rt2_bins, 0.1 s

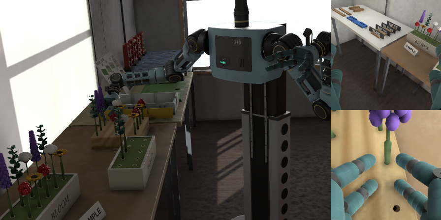R 406 -580 95, 66 41 -63, 52 -85 0, 22, tips 18 -19 131, 19 19 131, -19 19 131, -19 -19 131. L 376 427 437, 96 -14 -23, -11 -99 13, 112, tips 19 66 131, 19 -66 131, -19 -66 131, -19 66 131. Base. Camera 1567 1211 752, -63 -72 -29, -74 67 -8

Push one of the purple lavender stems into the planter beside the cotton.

0 129 129 128 128 128 128 204 128 128 128 128 128 128 128 128 128 128 128 128 128 128 128 128 128 128 0 128 128 128 128 128 128 128 128 128 128 128 128 128 128 128
